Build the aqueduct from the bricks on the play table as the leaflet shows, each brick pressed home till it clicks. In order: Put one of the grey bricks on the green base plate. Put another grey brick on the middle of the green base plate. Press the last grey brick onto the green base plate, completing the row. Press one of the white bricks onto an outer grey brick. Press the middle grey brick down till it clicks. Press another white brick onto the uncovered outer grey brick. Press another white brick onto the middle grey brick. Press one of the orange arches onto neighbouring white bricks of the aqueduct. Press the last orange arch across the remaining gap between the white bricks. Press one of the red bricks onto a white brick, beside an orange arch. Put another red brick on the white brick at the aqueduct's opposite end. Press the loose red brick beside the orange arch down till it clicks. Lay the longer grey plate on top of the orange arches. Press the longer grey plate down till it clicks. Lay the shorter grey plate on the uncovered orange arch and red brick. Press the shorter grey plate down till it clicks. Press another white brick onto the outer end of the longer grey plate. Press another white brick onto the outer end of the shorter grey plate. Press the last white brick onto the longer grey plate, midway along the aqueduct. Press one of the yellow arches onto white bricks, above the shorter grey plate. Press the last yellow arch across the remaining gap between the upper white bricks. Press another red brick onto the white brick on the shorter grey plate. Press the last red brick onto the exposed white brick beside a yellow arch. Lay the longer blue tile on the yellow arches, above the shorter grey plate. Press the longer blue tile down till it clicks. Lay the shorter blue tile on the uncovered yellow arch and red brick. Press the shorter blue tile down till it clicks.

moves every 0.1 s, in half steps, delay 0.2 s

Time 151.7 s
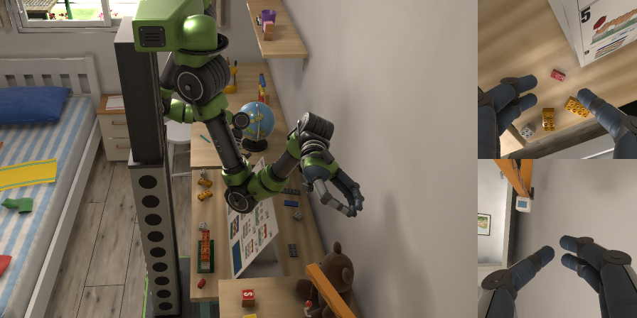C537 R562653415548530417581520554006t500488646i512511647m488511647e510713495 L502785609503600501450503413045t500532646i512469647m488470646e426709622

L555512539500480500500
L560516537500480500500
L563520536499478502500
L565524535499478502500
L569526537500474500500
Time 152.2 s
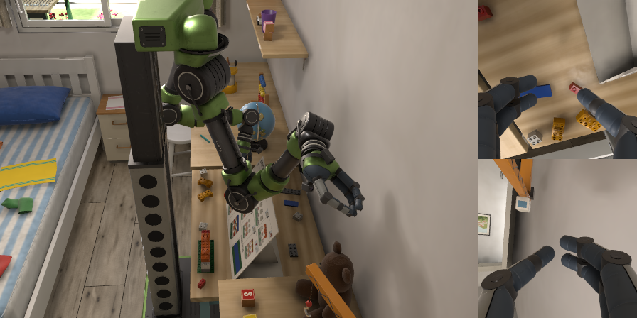C537 R562653416548530417581520554006t500488646i512511647m488511647e510713495 L514787617503600501463502407045t500532646i512469647m488470646e436714616

L582536547500466500500
L595544562500456500500
L602554580499444502500
L597558591497438501500
L579558588498442499500
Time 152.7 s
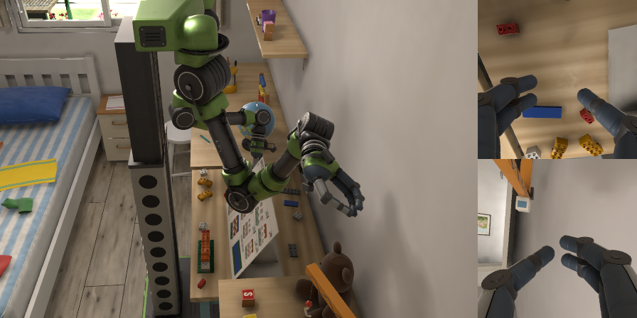C537 R562653416548530417581520554006t500488646i512511647m488511647e510713495 L529794626501600501483501402045t500532646i512469647m488470646e452718617

L555554574498452499500
L530546551500468500500
L514536528501480498500
L505522513
L500510504
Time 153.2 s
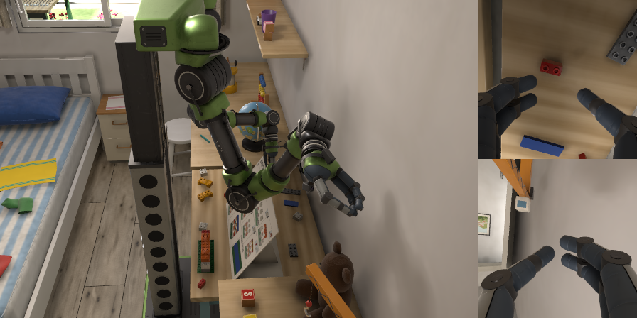C537 R563653416548530417581521554006t500488646i512511647m488511647e510713495 L545805642500600499520500402045t500532646i512469647m488470646e469720623

hold
hold
L497520501
L497538503500502500500
L497548503
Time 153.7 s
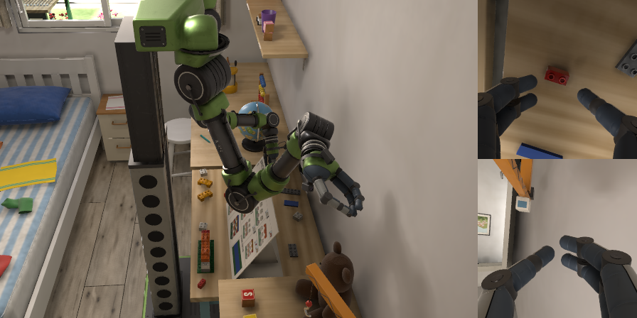C537 R562653416548530417581520554006t500488646i512511647m488511647e510713495 L546808643501600500524500403045t500532646i512469647m488470646e470720623

L498544504
L499532502
L497522501
hold
hold
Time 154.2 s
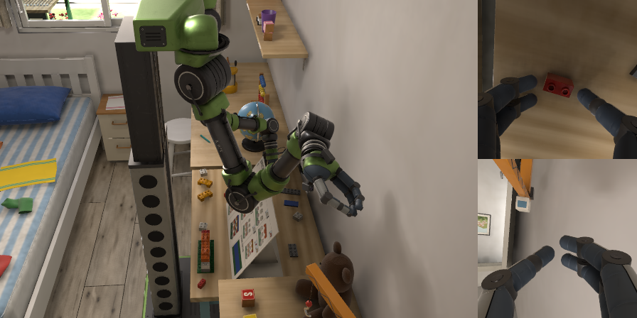C537 R563653416548530417581521554006t500488646i512511647m488511647e510713495 L546817644500600500523500403045t500532646i512469647m488470646e474720625

hold
Lt500496500i500504500m500504500
Lt500488500i500512500m500512500
Lt500488500i500512500
Lt500498500i500502500m500501500
Lt500494498i500505499m500504499
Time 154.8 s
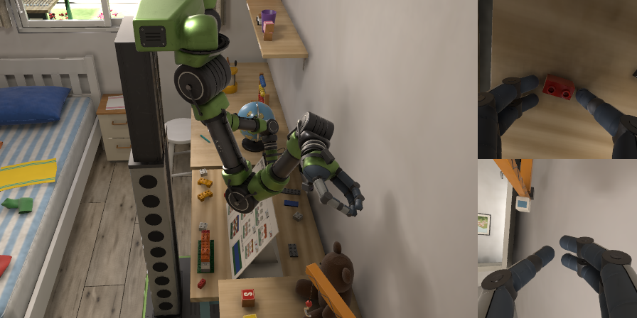C537 R562653416548530417581520554006t500488646i512511647m488511647e510713495 L546818644500600500523500403041t500530646i512471647m488471646e475720626

Lt500488496i500509497m500507498
Lt500485494i500512496m500511496
Lt500488495i500513496
Lt500489496i500516495m500506498
Li500518495
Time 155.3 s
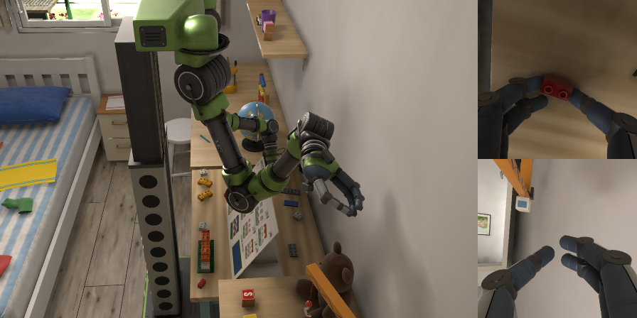C537 R562653416548530417581520554006t500488646i512511647m488511647e510713495 L546818644500600500523500403022t500519645i512477647m488483645e475720626

hold
hold
L500492500
L500484500
L498472499
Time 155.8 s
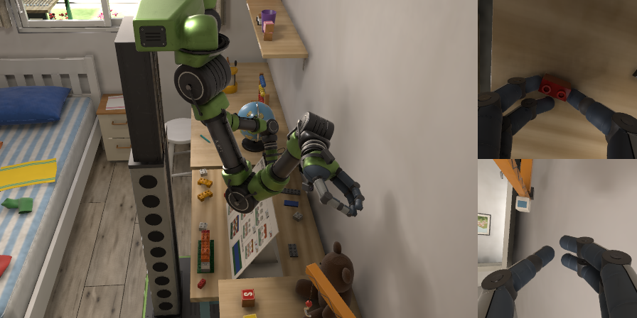C537 R562653416548530417581520554006t500488646i512511647m488511647e510713495 L546818644500600500523500403017t500518644i512476647m488490643e475720626

L495464498500504500500
L477458492500520500500
L456460481500540500500
L430466469500564500500
L410476460502584501500
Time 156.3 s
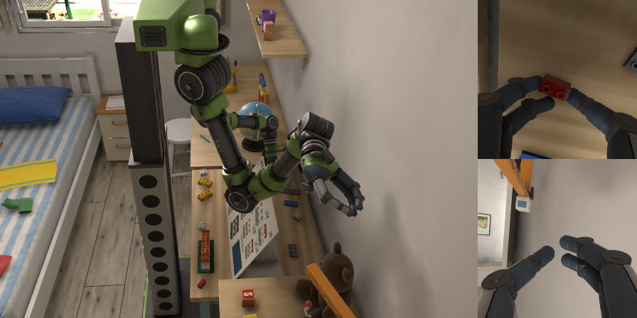C537 R562653416548530417581520554006t500488646i512511647m488511647e510713495 L544811643500600500518500402017t500518644i512476647m488490643e472720624

L397482452502600501500
L386486445502608501500
L382488441500612500500t500491498i500518494
L383490439500612500500
L395490445500600500500
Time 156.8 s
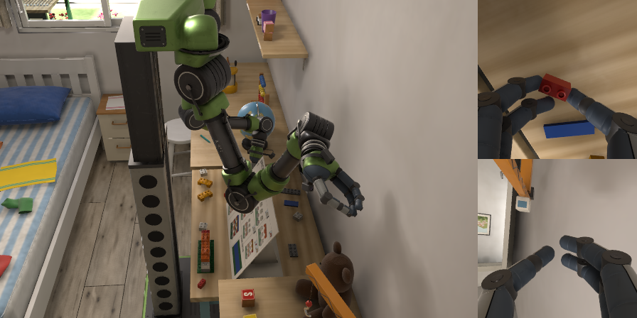C537 R562653416548530417581520554006t500488646i512511647m488511647e510713495 L525807634501600501456502410017t500518644i512476647m488490643e460719619

L412492452500584500500
L430492460499566502500t500489497i500519494m500501501
L444494464500556500500
L448494464500552500500
L443496460500556500500t500490497i500517495
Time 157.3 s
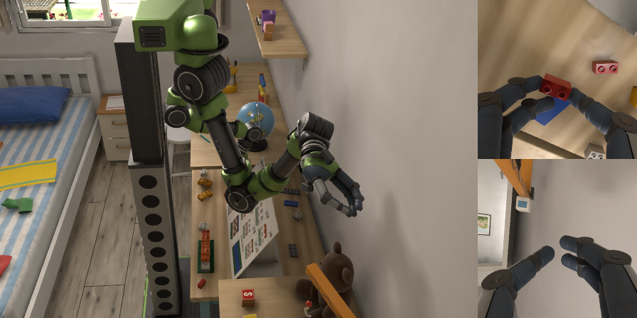C537 R562653416548530417581520554006t500488646i512511647m488511647e510713495 L506805623502600501411502454017t500518645i512476647m488491643e443716618

L438496448498566499500t500491497i500516495m500499500
L433496440498574499500t500493497i500515495m500498500
L440496438498572499500t500494498i500514496m500497501
L451498443498564499500
L462500448497556501500t500493498i500516495m500499500
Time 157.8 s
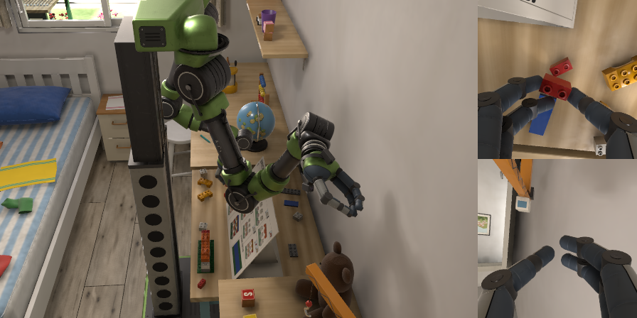C537 R563653416548530417581520554006t500488646i512511647m488511647e510713495 L496804615502600500400502492018t500518645i512476647m488491644e434713628

L470502449497550501500t500492498
L476504450498548499500
L479506449498546499500
L482506446498548499500
L486508443497548501500
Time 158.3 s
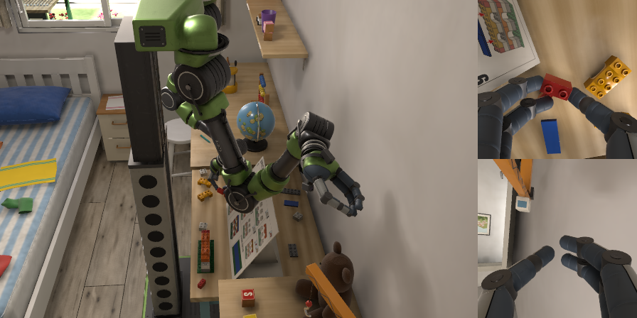C537 R562653416548530417581520554006t500488646i512511647m488511647e510713495 L488804602503600498407503536019t500519645i512477647m488489644e440713644

L491510437498552499500
L494512434500554500500
L497512427500558500500
L501512424500560500500
L503510418497564501500
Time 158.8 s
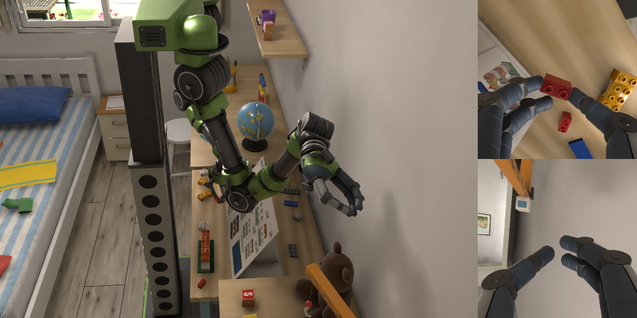C537 R562653416548530417581520554006t500488646i512511647m488511647e510713495 L486806591502600497423504563019t500519645i512477647m488489644e453715647

L507510416497564501500
L508506412497566501500
L509504410498566499500
L511496406498568499500
L511490402498568499500
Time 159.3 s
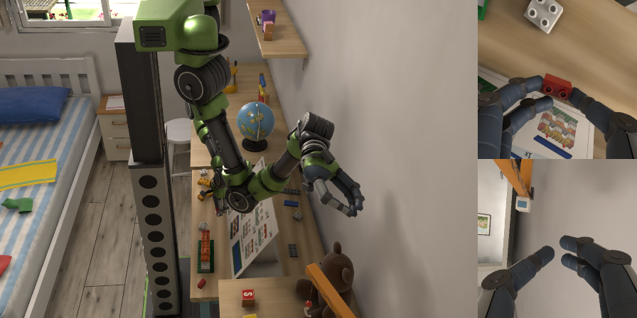C537 R562653416548530417581520554006t500488646i512511647m488511647e510713495 L487809573500600495462504592019t500519645i512477647m488489644e465719635

L510482393500572500500
L509474386500576500500
L505464375497582501500
L500456367497588501500
L491454358497592501500
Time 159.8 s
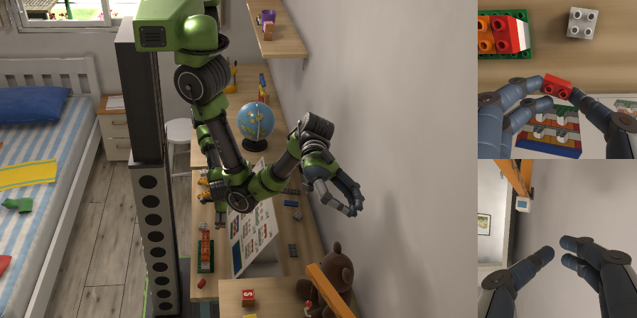C537 R562653415548530417581520554006t500488646i512511647m488511647e510713495 L490806551497600496512505599019t500519645i512477647m488489644e471720617

L481456354499596502500
L468468350499596502500
L458480352499596502500
L451500369497588501500
L450516390497576501500
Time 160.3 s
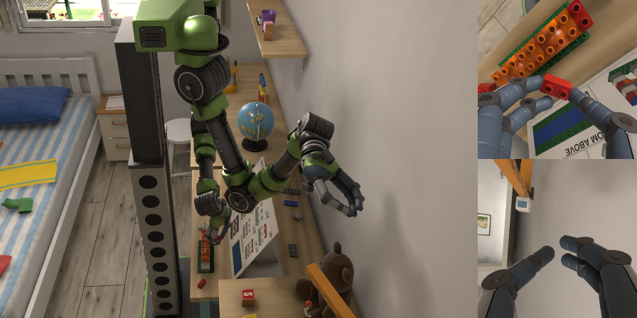C537 R562653415548530417581520554006t500488646i512511647m488511647e510713495 L487798521493600498570506571019t500519645i512477647m488489644e472716595

L456530426497554501500
L467536457497534501500
L479528482
hold
L496504500500502500500
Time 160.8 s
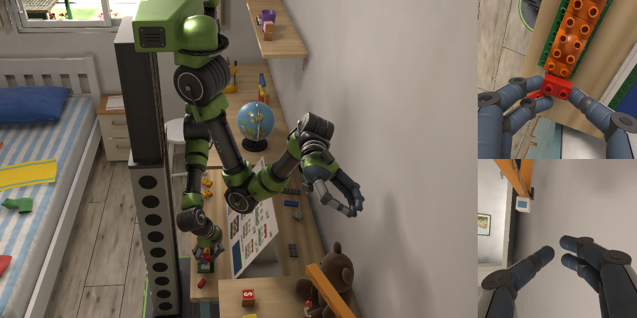C537 R562653415548530417581520554006t500488646i512511647m488511647e510713495 L478803503492600501594507534019t500519645i512477647m488489644e468706574

hold
hold
hold
L496502505501500494500
L492506508502500490500
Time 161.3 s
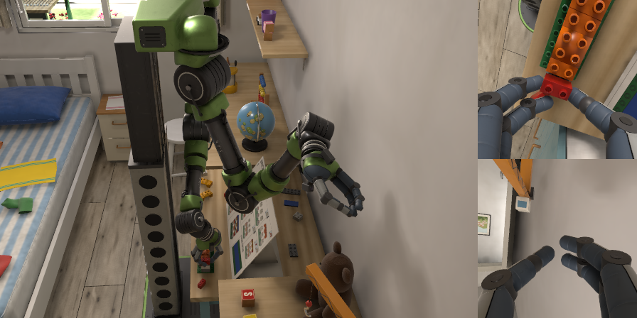C537 R562653416548530417581520554006t500488646i512511647m488511647e510713495 L478804502492600501594507532019t500519645i512477647m488489644e468705572

L492506508502500490500
L495506507
L498506504
L498506504
L498506504
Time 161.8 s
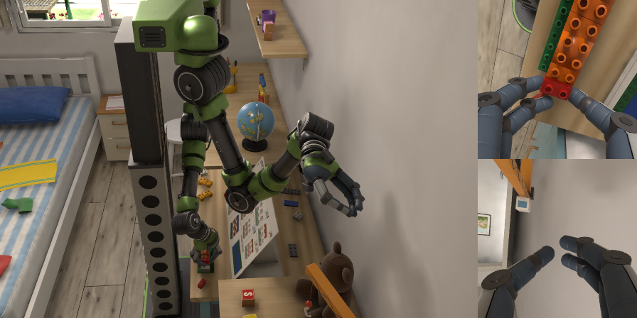C537 R562653415548530417581520554006t500488646i512511647m488511647e510713495 L477805503496600502595503532019t500519645i512477647m488489644e466704570

L498506504
hold
hold
L498504504
hold
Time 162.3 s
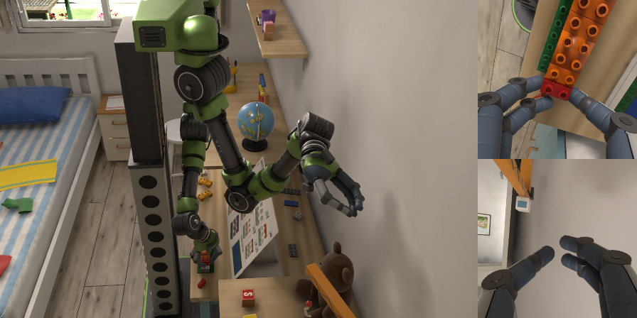C537 R562653416548530417581520554006t500488646i512511647m488511647e510713495 L477806503497600502595503532019t500519645i512477647m488489644e466703569

hold
hold
L499496502
L497492501
L497492503496500498500
L497494503495502498500
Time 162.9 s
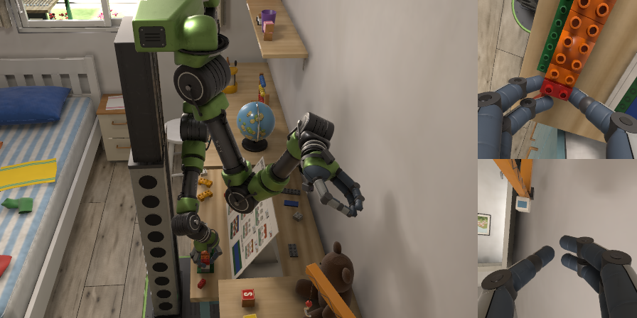C537 R562653415548530417581520554006t500488646i512511647m488511647e510713495 L477806503496600502595503532019t500519645i512477647m488489644e466703569

L498500505
L498504504
L498506504498500499500
L499506502
hold
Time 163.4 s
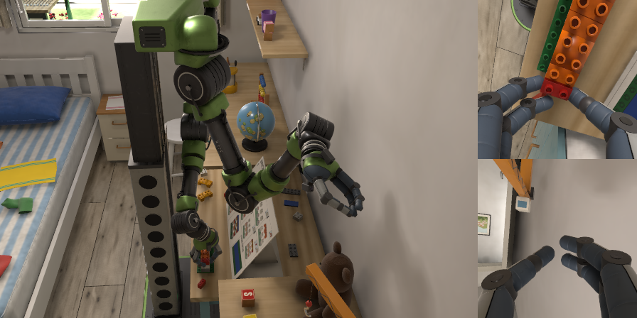C537 R562653416548530417581520554006t500488646i512511647m488511647e510713495 L477805503497600500595502531019t500519646i512477647m488489644e466705572

hold
L498504504t500492497i500514496
hold
hold
L497502501t500491497i500515495
